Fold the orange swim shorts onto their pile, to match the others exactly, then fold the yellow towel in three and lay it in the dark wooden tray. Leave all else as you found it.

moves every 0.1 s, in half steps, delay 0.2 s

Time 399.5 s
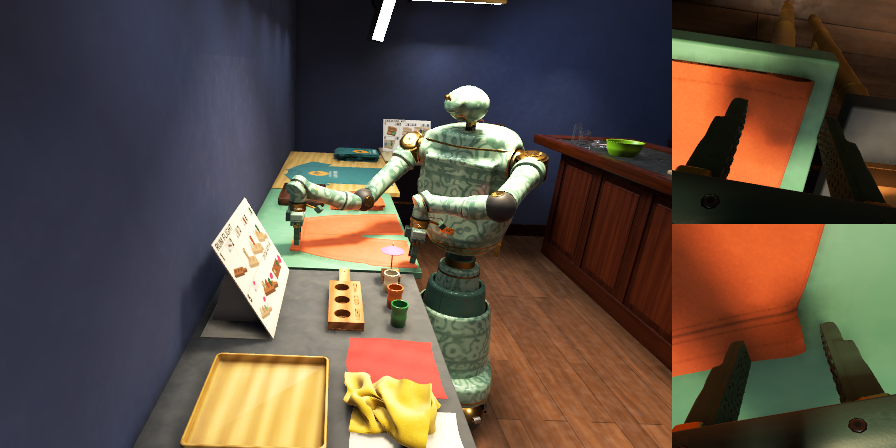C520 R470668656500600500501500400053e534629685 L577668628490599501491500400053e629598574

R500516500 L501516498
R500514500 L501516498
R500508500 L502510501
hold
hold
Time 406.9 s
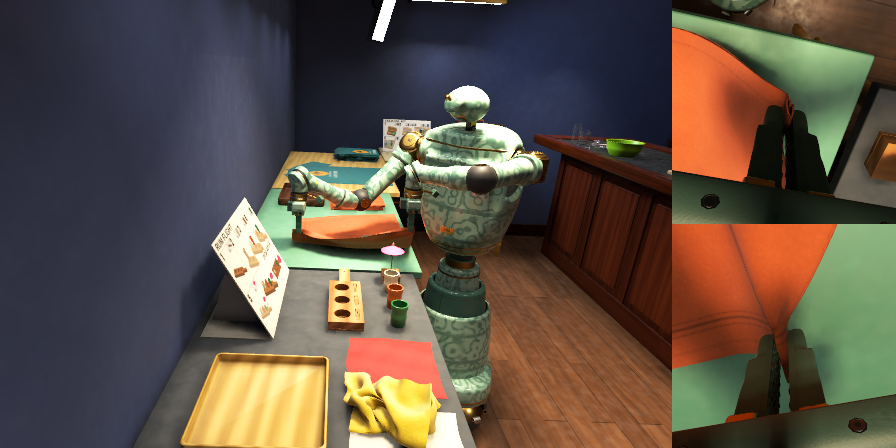C520 R470661667499600494501494400008e532633696 L576644645501600500498500400005e615579584

R501482512494500499500e485496537 L497458525500496496500
R501484512e484494545 L497462521501496494500
R502490510498500499500 L500476515
hold
hold
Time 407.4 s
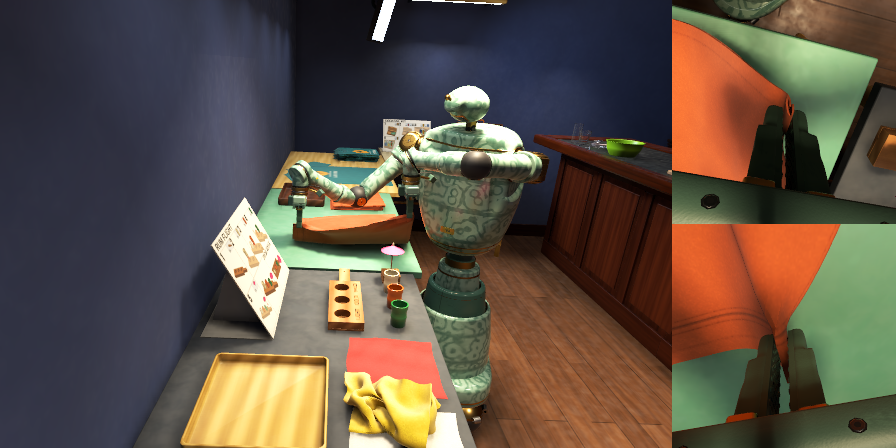C520 R470657670499599490501490401008e529632705 L575635650505600500501500400005e611570590

hold
R500498500
hold
hold
hold
hold
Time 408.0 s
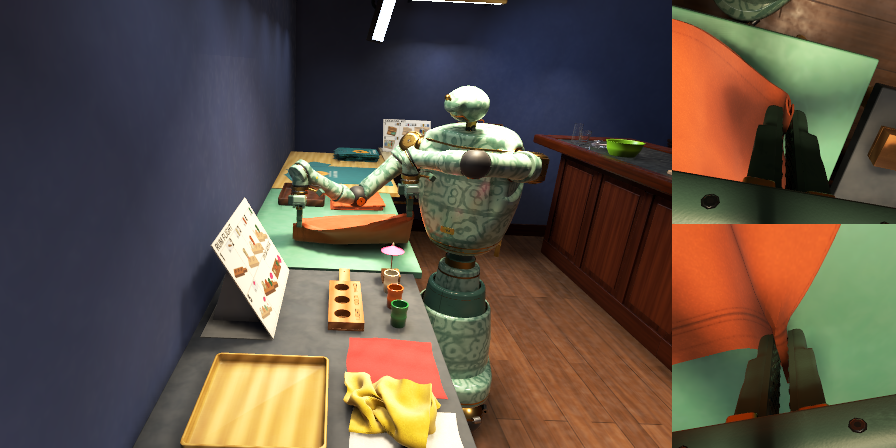C520 R471656670500599489501489401008e528632706 L575634651506600500501500400005e611569591

B499499500
B496496500
B490491500
B484486500
B480482500
B476478501
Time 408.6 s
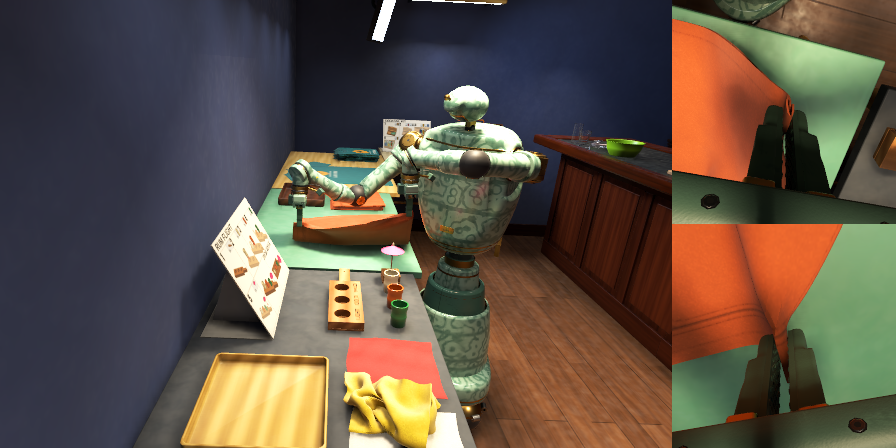C520 R471657674500599490501490401008e528632709 L575634655506600501501501400005e611569593

B472474501
B468471500
B466469500
B465469500
B465469500
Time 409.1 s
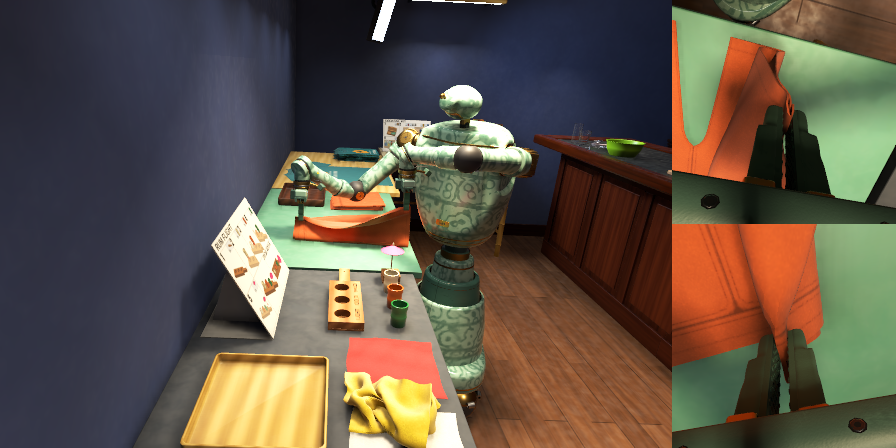C520 R471656691500599490501490401008e528632728 L575634672506600501501501400005e611569612

B466469500
B468470500
B470473500
B473476500
B477479500
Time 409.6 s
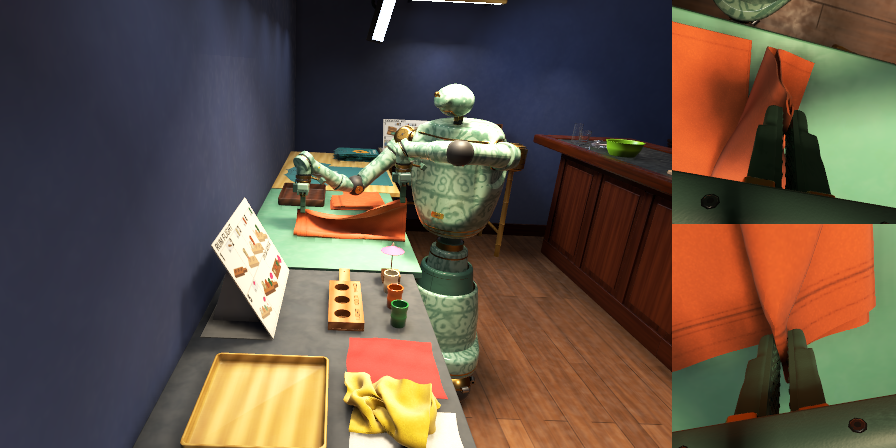C520 R471656717500599489501489401008e528632753 L575634698506600500501500400005e611569637

B482484500
B488489500
B493493500
hold
hold
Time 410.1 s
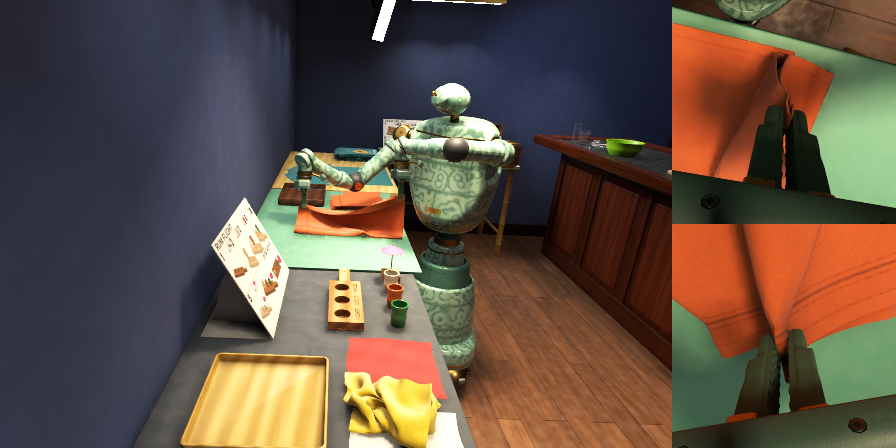C520 R471656732500599489501489401008e528632768 L575634713506600500501500400005e611569652

hold
hold
hold
hold
hold
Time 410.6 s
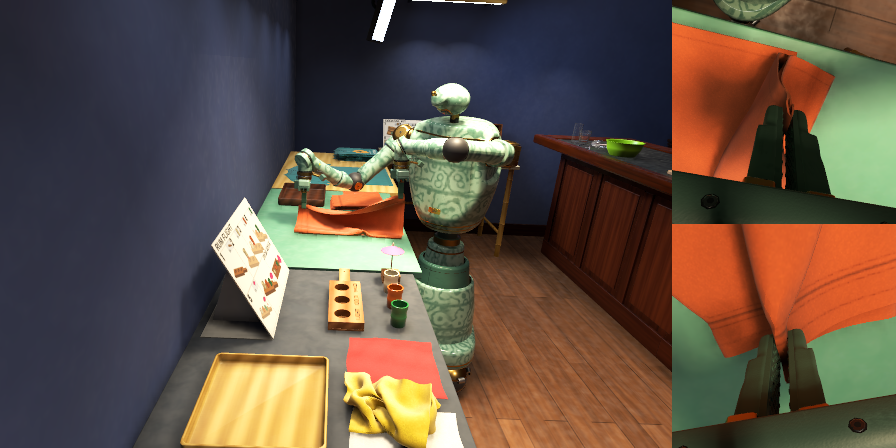C520 R471656733500599489502489401008e528632769 L575634714506600500501500400005e611569653

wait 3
R499502502487496500500
R498504504472494498500
R498504505468494498500
R498504505468494498500
R499506506470494499500
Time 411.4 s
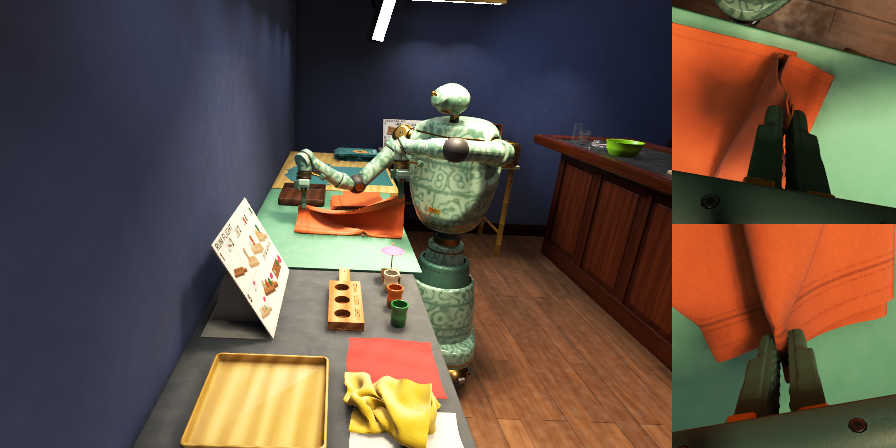C520 R470657733501597476504476403008e530634767 L575634714506600500501500400005e611569653

R498504505471494500500
R498500504480496500500
hold
R502500501
hold
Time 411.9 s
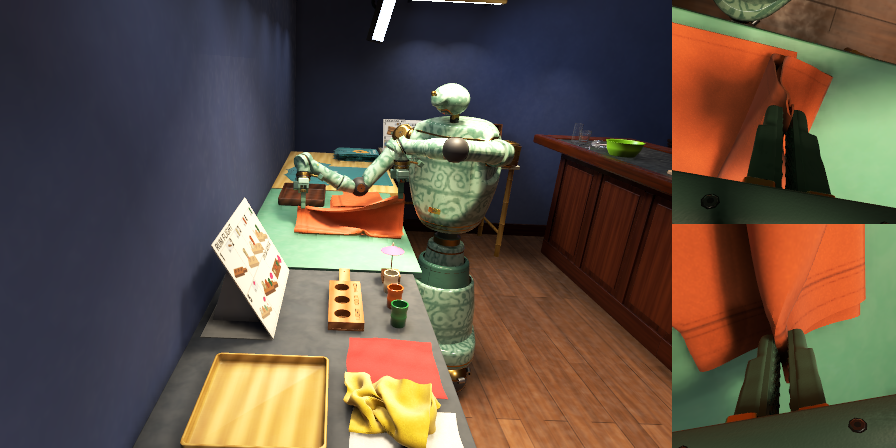C520 R469658734503589454508454411008e534637765 L575634714506600500501500400005e611569653

hold
hold
hold
R501496503
hold
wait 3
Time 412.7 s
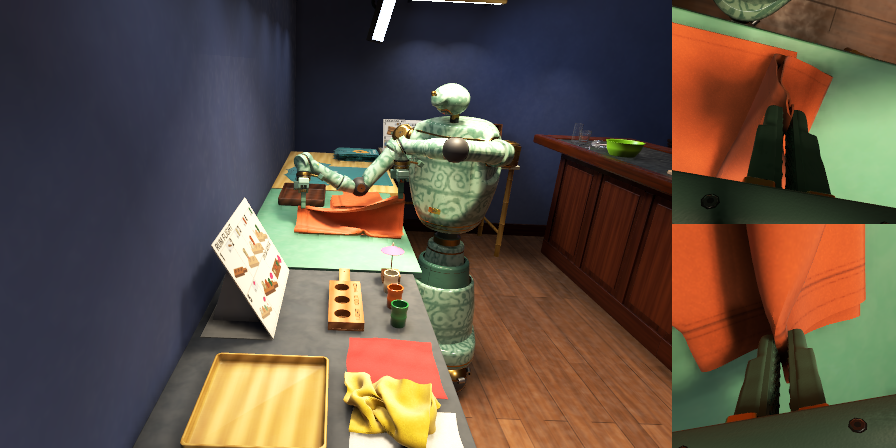C520 R470658735503589455508455411008e534637766 L575634714506600500501500400005e611569653

hold
R501498498
L501500498 B499499500
R500498496 L500500496 B498498500
R501498494 L501498494 B498498500
R502500492 L502498492 B497497500
R501500489 L503498488 B496496500
R501498489 L501498487 B495496500
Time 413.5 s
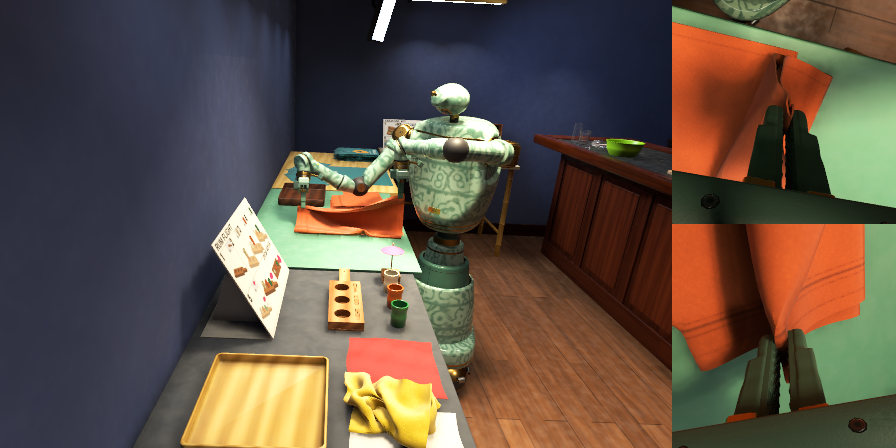C520 R470658735503589455508455411008e533637766 L575634714506600500501500400005e611569653

R501498487 L500498485 B494495500
R501498483 L501500483 B494494500
R500498480 L501500483 B493494500
R501498478 L500500480 B492493499
R501496478e501496489 L504498477 B492493499
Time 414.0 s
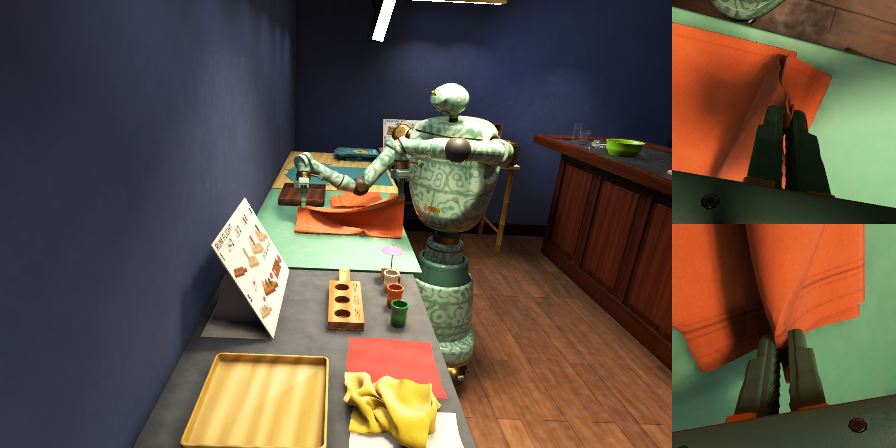C520 R470658735503589455508455411008e534636766 L575634713506600501501500400005e613570654

R501498478 L502498477 B491492500
R500500476 L501500474 B491491500
R501498474 L501500474 B490491500
R500498471 L502498472 B489491500
R503498470 L502498472 B489490500
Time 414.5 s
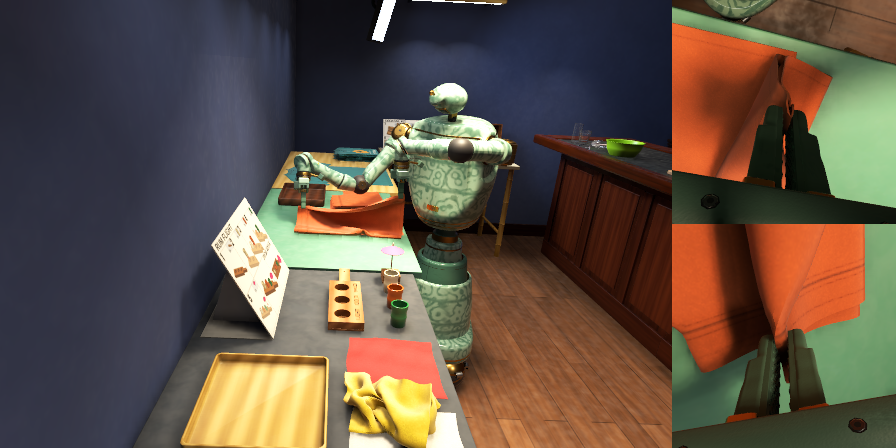C520 R470658735503589455508455411008e534635768 L575634713506600501501500400005e616570657

R503498470 L501498470 B489489500
R498498471 L499500469 B489489499
R501498470 L502500468 B488489499
R502496468 L502500468 B488489500
R502498466 L503498469 B488489500
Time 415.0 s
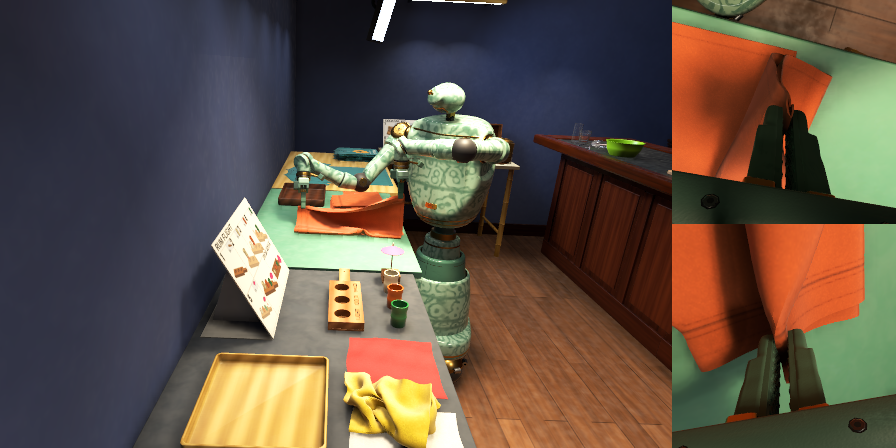C520 R469658735504589454508454411008e535632769 L575634713506600501501501400005e621571660

R500498467 L501498465 B487489500
R502498468 L501498465 B487489500
R502498468 L502498466 B487488499
R502498466 L502500468e517510486 B487488499
R500498467e500488485 L500500467e517512486 B488489500
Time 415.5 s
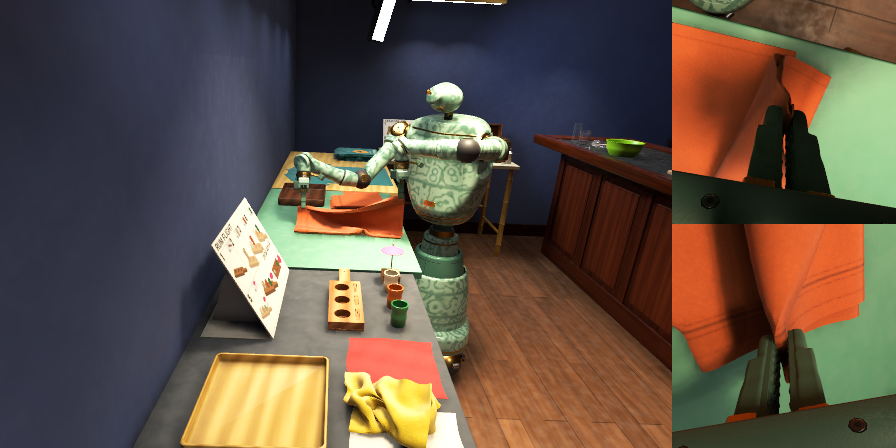C520 R470658735504589455507454411008e536628772 L575634713506600501501501400005e626571665

R500498467 L502498466 B488489500
R502498468 L502500466 B487489500
R501496470 L501498470 B488489500
R501498470 L501498470 B488489499
R499498469 L501500470 B488489499
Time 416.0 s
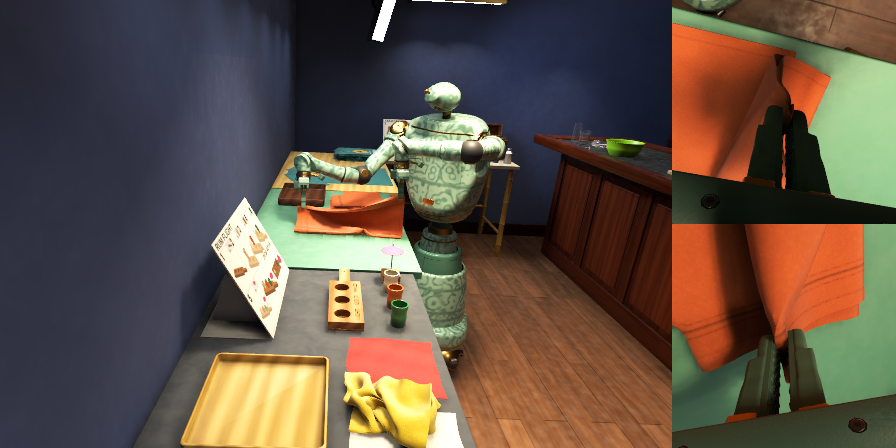C520 R470658735503589454507454411008e536625776 L575634713506600501501501400005e630573671

R503498470 L503500470 B489490500
R502496472 L502498472 B490490500
R501498474 L500498471 B490490500
R500498476 L499498473 B490491500
R502498477 L502498477 B491492500
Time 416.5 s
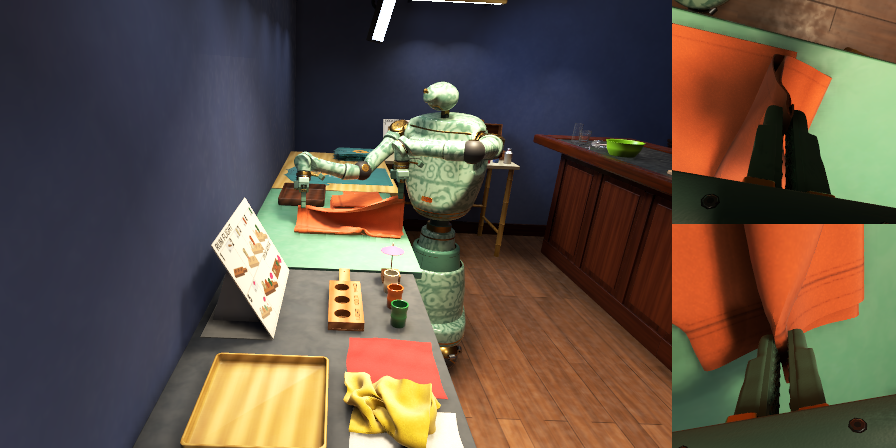C520 R470658735503589454507454411008e536620780 L575634714506600501501501400005e634574676

R502498477 L504498477 B491492500
R499498478 L501500478 B492493500
R499498482 L499500482 B493493499
R501498483 L501500483 B493494499
R500500487502500501500 L500498485 B494495500
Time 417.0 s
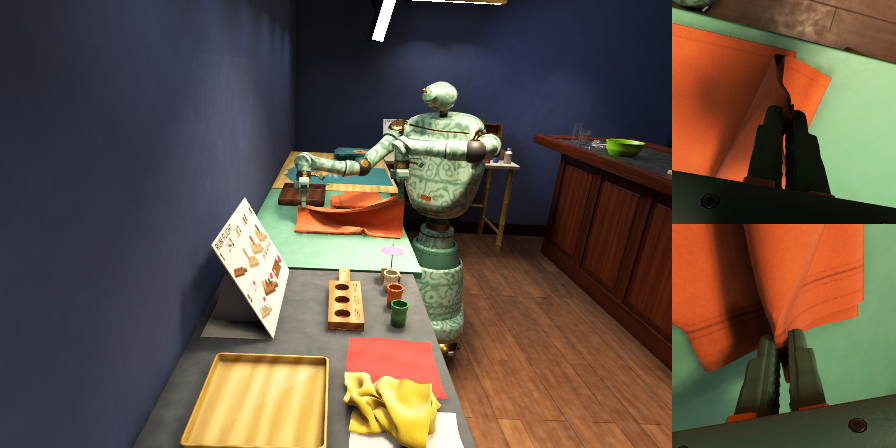C520 R470658735503589454507454411008e535616784 L575634713506600501501501400005e637575682

R501498487 L502498486 B495495500
R501496489 L501500487 B495496500
R500498491 L502500492 B496497500
R501498494 L502498495 B497497500
L501498494
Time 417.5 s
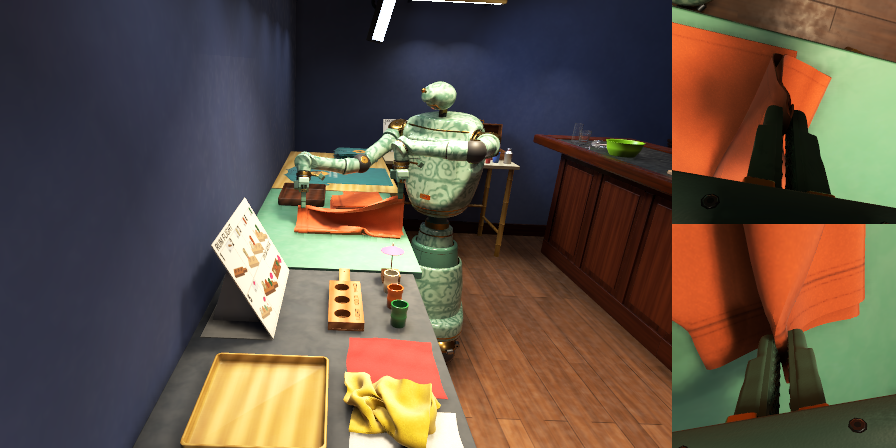C520 R470658735503589455507455411008e535613787 L575634714506600501501501400005e638575685

R500500500 B499499500
R501498498
hold
hold
hold
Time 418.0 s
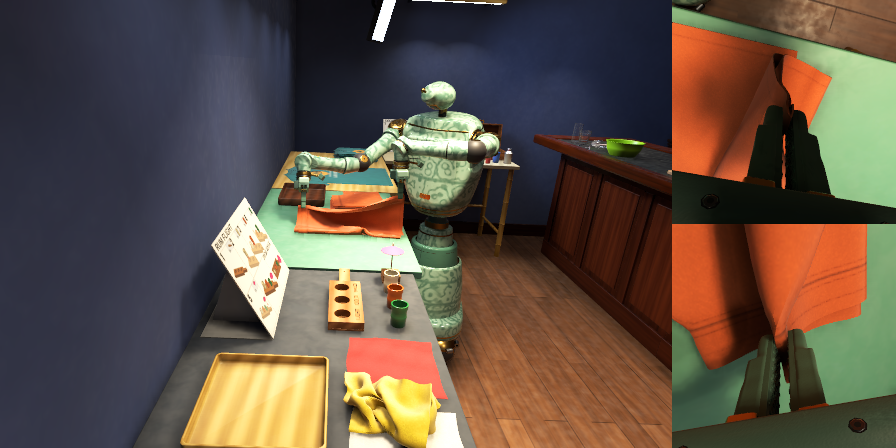C520 R470658736503589455507455411008e534612788 L575634714506600501501501400005e639575686

hold
hold
hold
R499500502498500499500 L500502524497500501500
R499502502496500500500 L500506548493498501500
R498502504494500499500e504500495 L499506559492498503500
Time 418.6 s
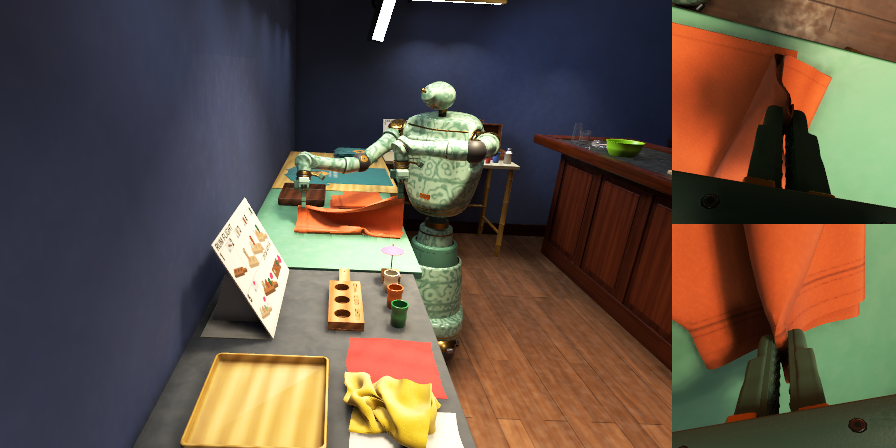C520 R470658735503589455507455411008e534612788 L575634714506600501501500400005e639575686

R501502503494500499500e505498494 L499506559492498503500
R502502501494500499500 L501506555492498503500
R500504500494500499500 L501506555492498503500
R499504502494500499500 L500506557492498503500
R499502502496500500500 L500506557494498504500
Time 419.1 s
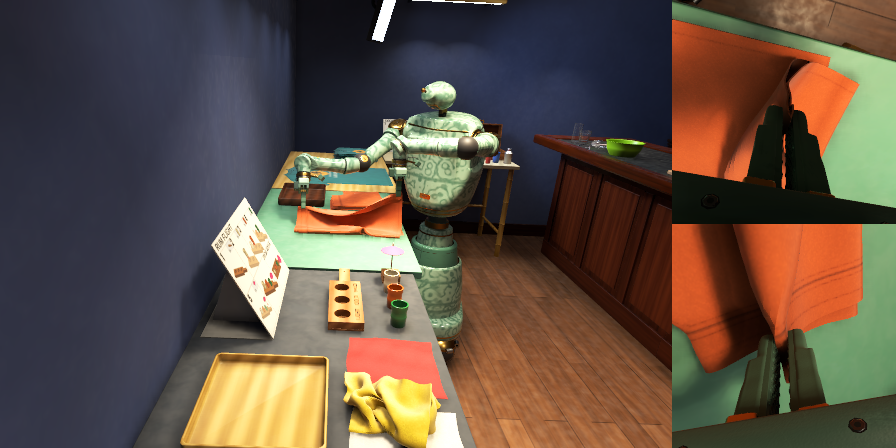C520 R469660736504587450507450414008e535612787 L575636729503600493503493400005e632573690

R499502502496498500500 L500506557494498504500
R499502502494498499500 L501510555492498503500
R498504504494500499500 L501520551490498502500
R499506506494500499500 L500530544490500502500
R500506504494500499500e504502495 L502536538489500504500e465518533
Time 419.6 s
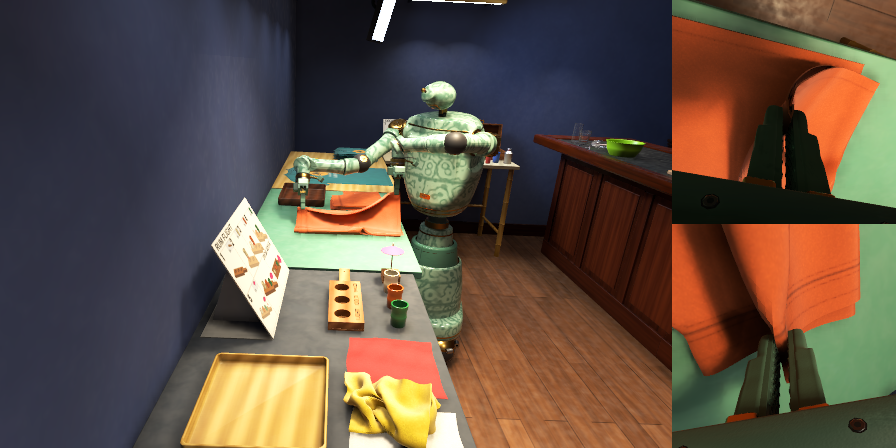C520 R469661736505584446507445417008e535613788 L574639744500599485505485401005e622570698

R499504502494500499500e502498495 L500538538489498504500
R499504502494500499500e501500498 L500538539489498504500
R498504505493500501500e500504504 L500536539489498504500
R498504505493500501500 L501536540489498504500
R498506505494500499500 L502536538489500504500
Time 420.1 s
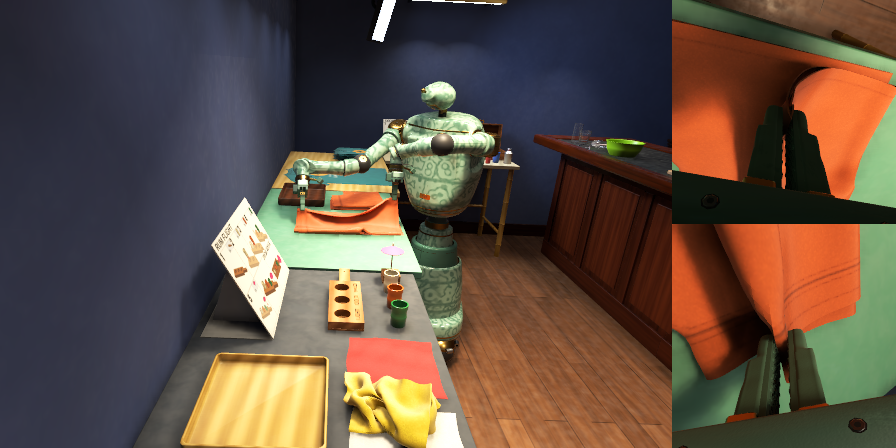C520 R468663737505580441507441420008e535614788 L574649755498597475507475403005e612574708

R500506504494500499500 L502536538489500504500
R498504504494500499500 L501534536489498504500
L502520525
L500506509499500502500
hold
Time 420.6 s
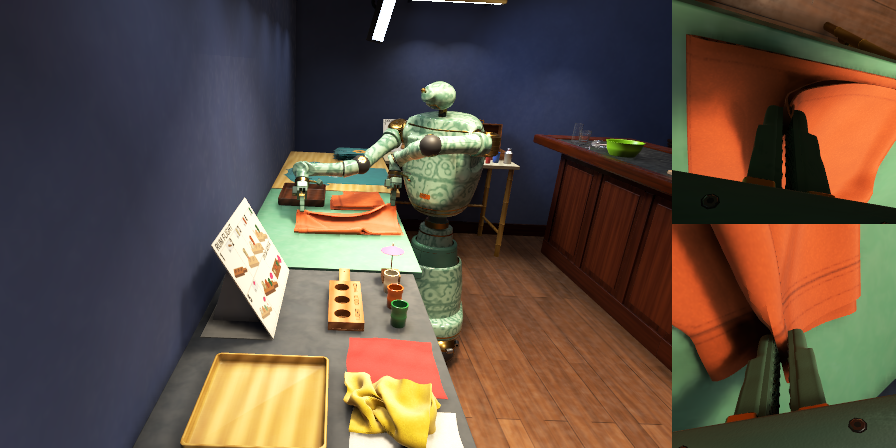C520 R468664738505577436506436423008e535615790 L574659765495594465509466407005e603578722

hold
hold
hold
L502498501
L504498502
hold
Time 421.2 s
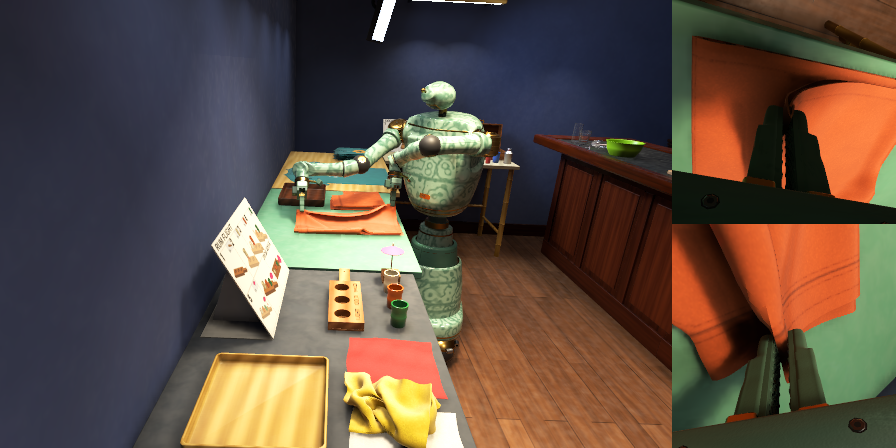C520 R468664738505577436507436424008e535615790 L574659765495594465509466406005e603578723

hold
hold
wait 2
R501504503496500500500 L501508507496500500500e496520509
R503508503e503502497 L503518512490500502500e492538518
R502510505494502499500e502500496 L505522513488500501500e492542523
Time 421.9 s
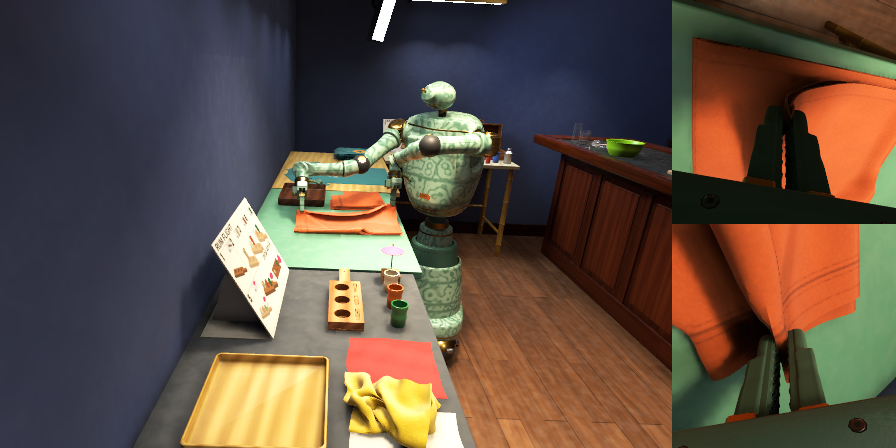C520 R468664738505577436507436424008e535615790 L574659765495593465509465407005e603578723

R500508504494500499500 L505522513488500501500e494538523
R500508504494500499500 L507522514490500502500e495540524
R500508504494500499500e501500498 L504522515489500504500e495538524
R503510503496500500500e501500498 L504520515489500504500e501550522
R503508503496500500500 L505520513490500502500e508562517
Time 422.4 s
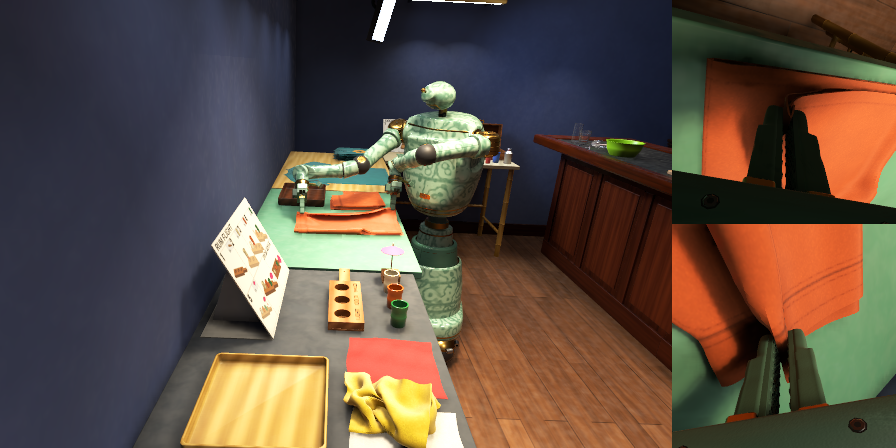C520 R468667739506573432506432427008e535616790 L575665768494590457510457410005e601589729

R501504503 L505512509e508544510
L503504503497502501500e503516503
Le500502500
hold
L502498501
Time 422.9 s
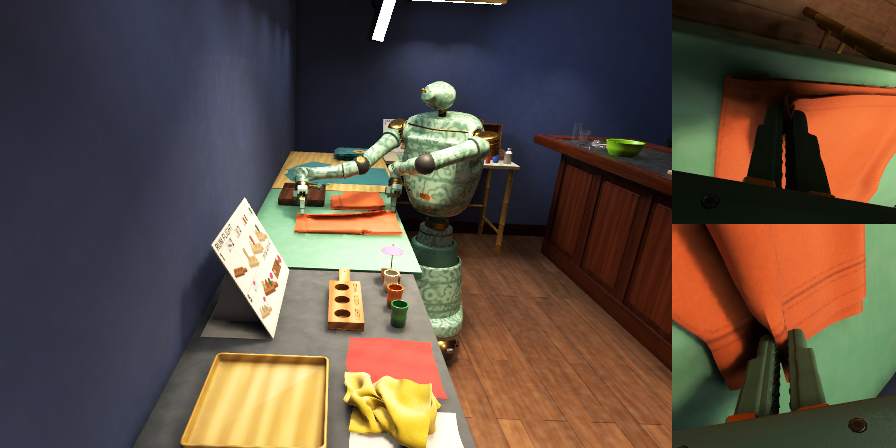C520 R468669740506571430506430429008e535616790 L576669771491587451510452413005e602599733

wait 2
R501494503500500500507 L501498503506498496512
R500490504500500500522 L500496504512496492528
R501488503 L500496504514496493500
R501488503498500499516 L500496504514496493517
R502488505 L499496506514496493500
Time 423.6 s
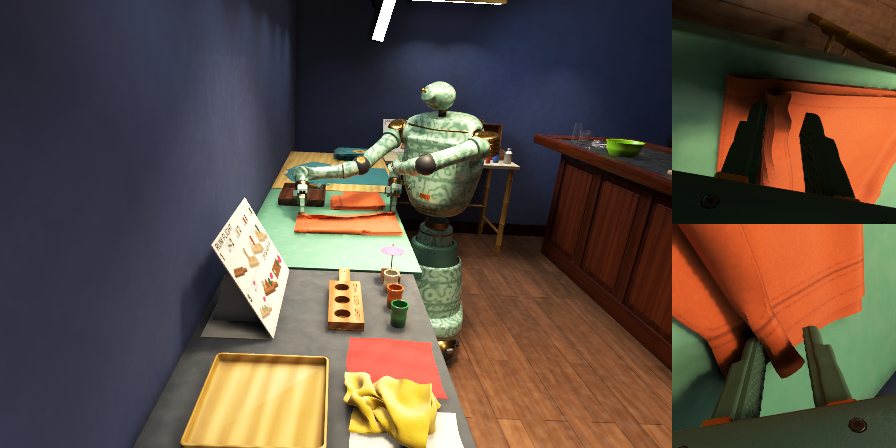C520 R468668741506571430506430429030e535616790 L576669771494589455510455411033e602600731

R501488507500500500503 L499494506516496494500
R504480515506500501500 L498482505521500492500
R508470526513500501503 L496468505528504491504
R509464533515500500500 L493462506531506490500e522512462
R509466533517500501504 L493460506531508490500
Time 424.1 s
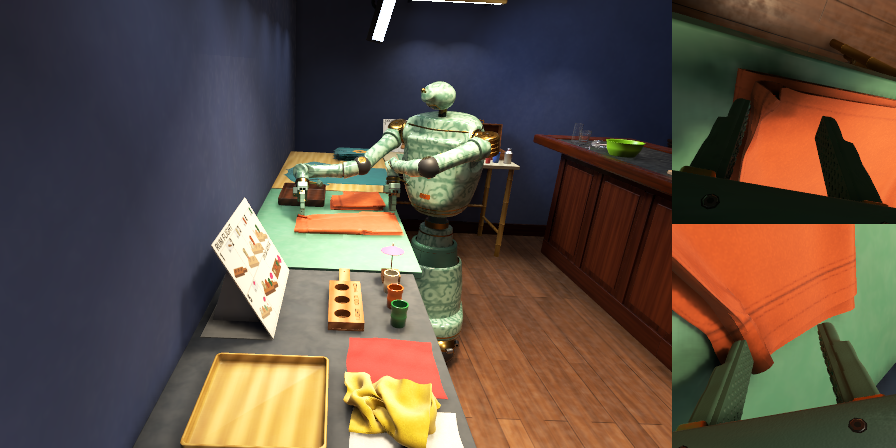C520 R468665743506572431506431428049e536617789 L575667773501595469510469405050e605602726

R509466533517500501500 L493460506531508490500
R508466530515500500500 L494462504530506492500
R506480520 L497476503519504493500
R503494508 L499492502506502496503
L499498502500500500500
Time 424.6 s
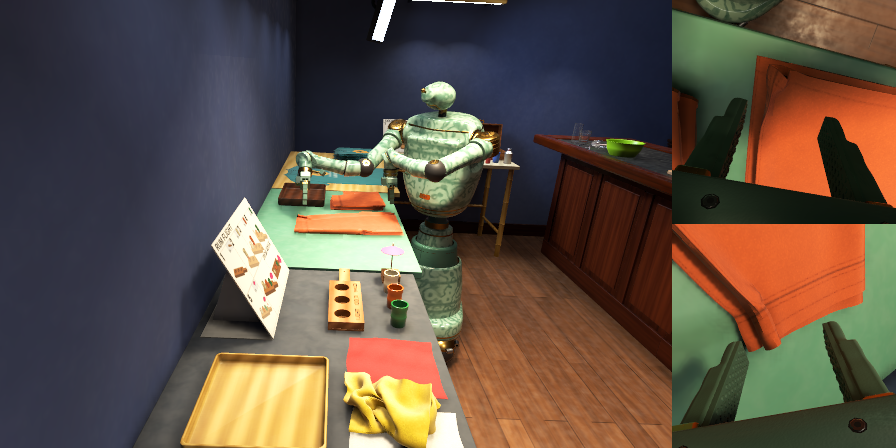C520 R470655751504581442506442419056e539618787 L573656774509600498502497400054e610604717

hold
hold
hold
hold
R499506488513496510491 L503506497499498502490
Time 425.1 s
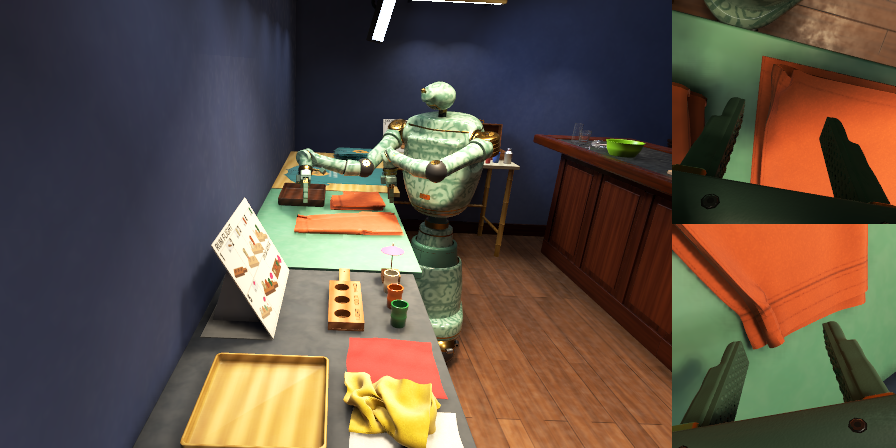C520 R471654752505582443506443418056e539618787 L573655774510599500501500400057e611604716

R497514477524494520482 L506512492499498502482
R498516471528492521500 L508514488501498503500
R495516472529492522491 L508514488501498503491
R495516473529494524500 L508514488499496502500
R496516474529494524491 L509514491499496502491
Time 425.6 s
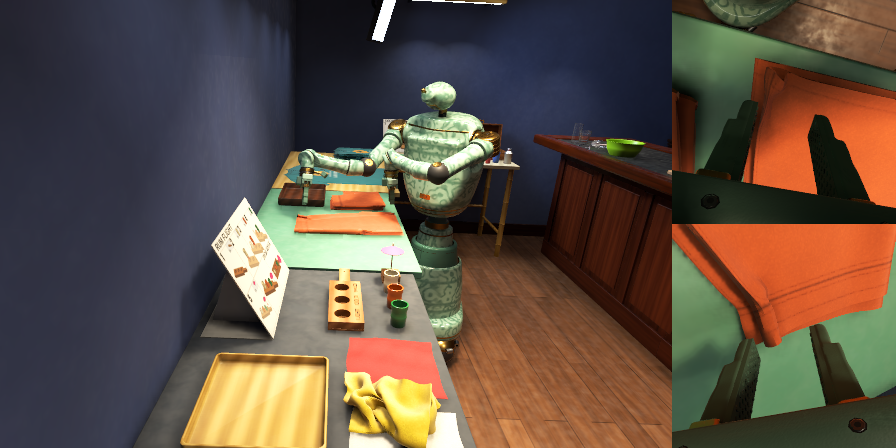C520 R470658747496590457517459411030e542617784 L574657772509600500503500400030e612605715

R497514472529492524500 L508514488500498504500
R495512473527492523492 L508514488500498504491e517520492
R495512473527494523500 L507514490
R496514476525494522500 L507516490499498502500
R498520486516496514500 L505522494499498502500
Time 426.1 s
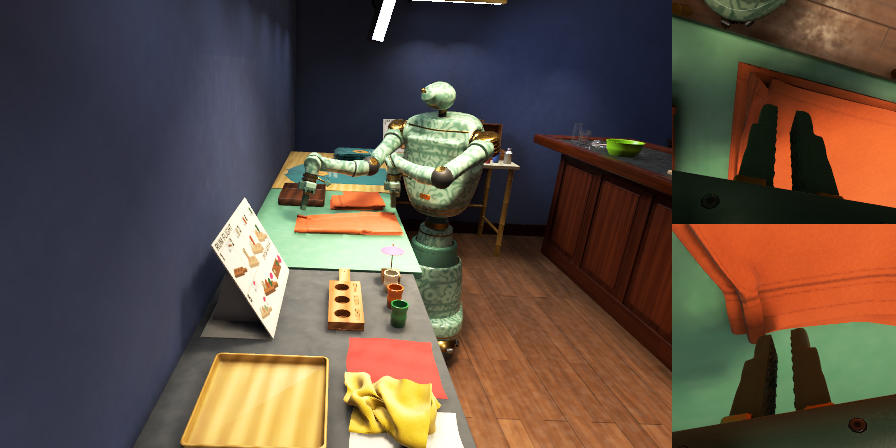C520 R468662739478596481529488405012e545615780 L576662769506600501505500400012e616609712

R500526496 L503528499
R500530500 L502532501
R502530501500500500500 L502532501
R502530501 L502532501
R499528502 L502528501
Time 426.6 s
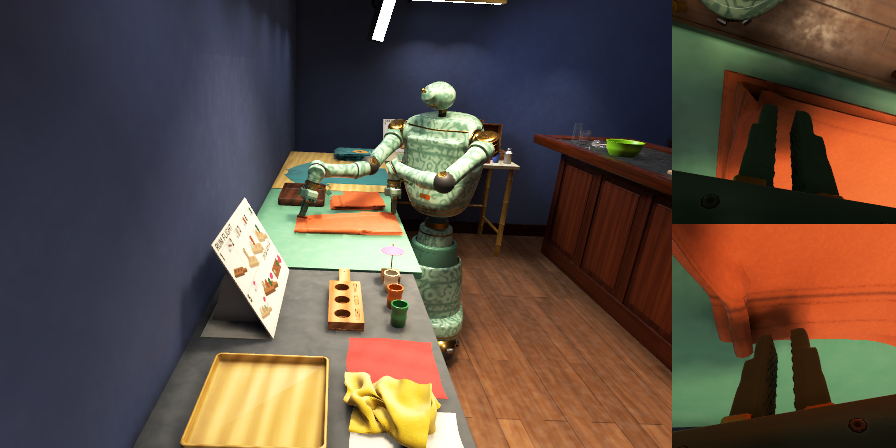C520 R468669737471595490532500405012e545614780 L577669768506600500506500400012e619614712

R499518502 L502518501
hold
R502498501
hold
R502500501500500500503 L500500500500500500503
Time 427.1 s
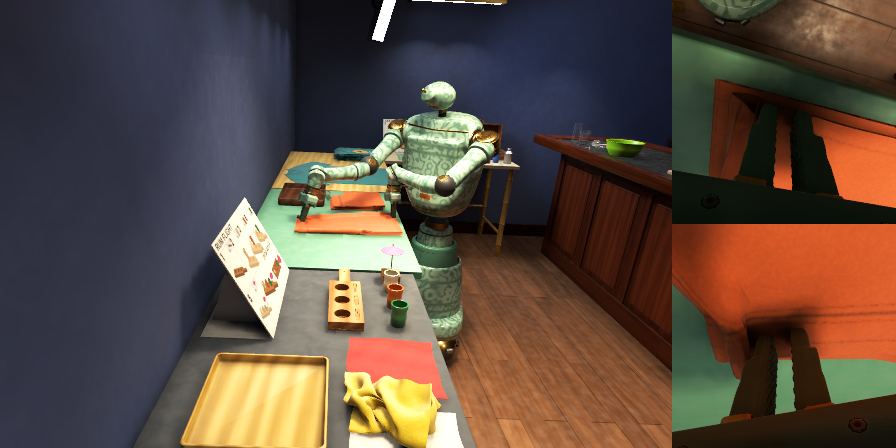C520 R468673737471595490532500405012e544615781 L577674768505600500506500400012e621618713

R501502503 L501500503
R501504503500500500507 L501502503500500500507
R498502504 L499502506
R498500508500500500507 L500500509500500500506
R498500510 L500500509e501508507
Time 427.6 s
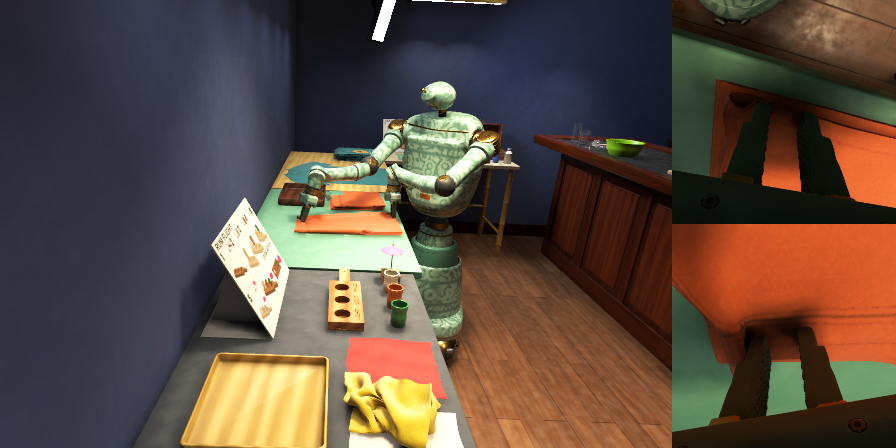C520 R468674737471595490532500405022e544615781 L577674768505600500506500400021e621618713

R498500508500500500506 L501500507500500500507
R498498508 L500500509
R498500508500500500508 L500500509500500500506
R498500508 L500500509
R498498510500500500506 L500500509500500500507
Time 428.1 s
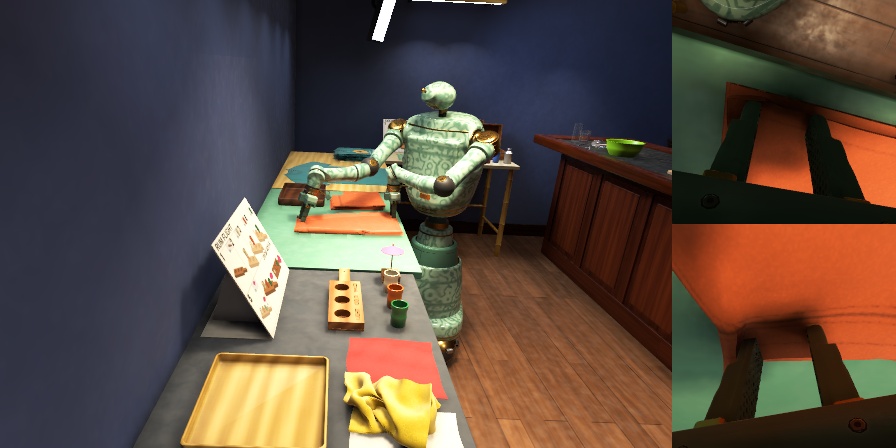C520 R467674739471595490532500405042e545616782 L577674771505600500506500400040e620619715

R498498510 L500500509
R498500508500500500507 L500500509500500500506
R498500508 L498500508
R498500508500500500507 L498500508500500500507
R498500508 L500500509
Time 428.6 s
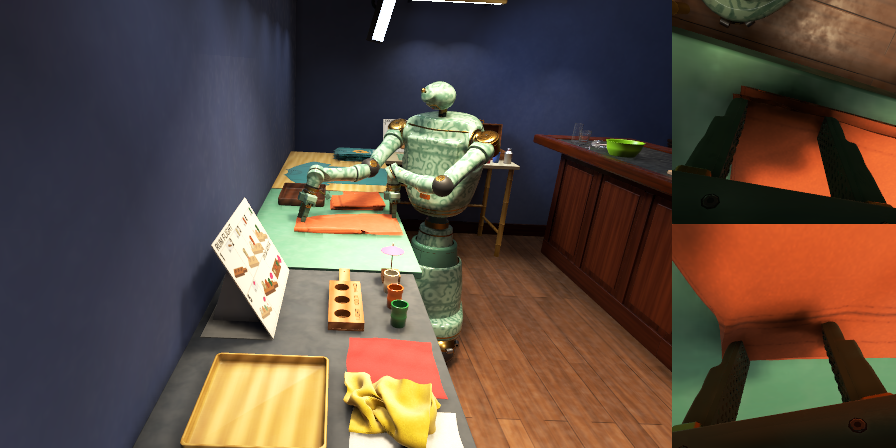C520 R467674741471595490532500405055e545617782 L577674773505600500506500400053e619619716

R498498508 L501498507500500500497
R503484508 L500486504
R508470506e512508497 L498472504
R512464503 L499466502
R512464503 L500466500
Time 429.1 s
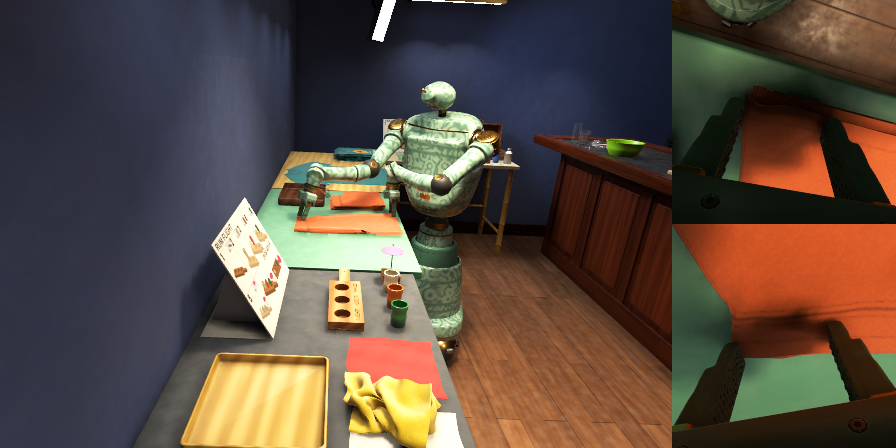C520 R467672743471595490532500405062e546618782 L576672774506600500506500400057e618618717

R511464505 L498466499e495488496
R508468506e507504499 L498468499500500500503e496492498
R507480503e501504503 L499480502
hold
L502500501
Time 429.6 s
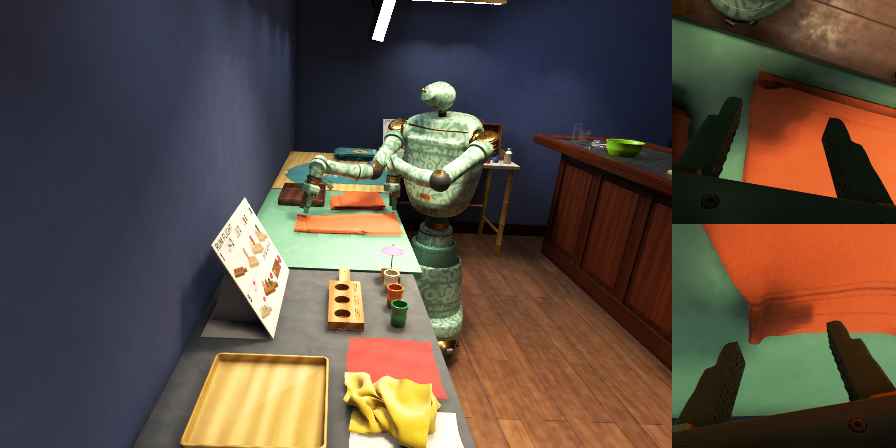C520 R469663744471595490532500405062e550619781 L576663774505600500506500400060e616614716

hold
hold
hold
R504486500499496502500 L504486467502508501500
R510474502499490502503 L507472431501516503504
R515470500499488502500 L510468416500520504500
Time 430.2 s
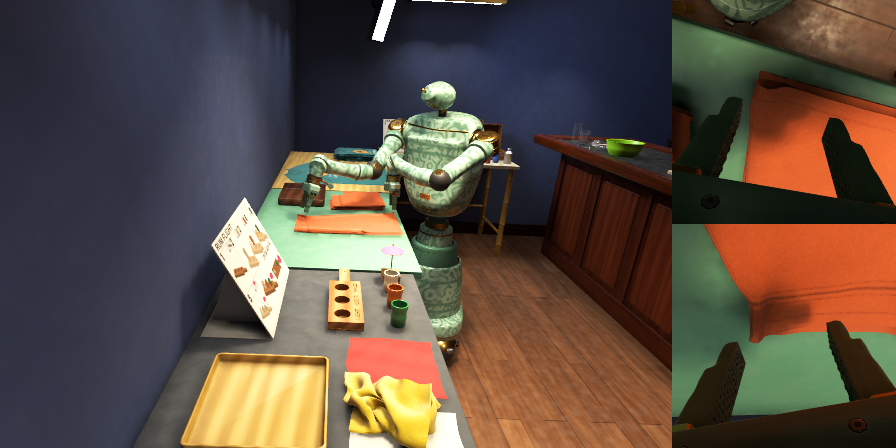C520 R470662744471595490533500405062e550620781 L576663774505600500505500400060e616613716

R513472501499488502500 L511468419499520502500e542486447
R511472505499488502500e502508505 L508468420499520502500
R512470503499486502504e496514514 L508468420499518502504
R512470503499486502500e492516514 L509468418499518502500
R512472503500488500500e491514516 L509468418499520502500
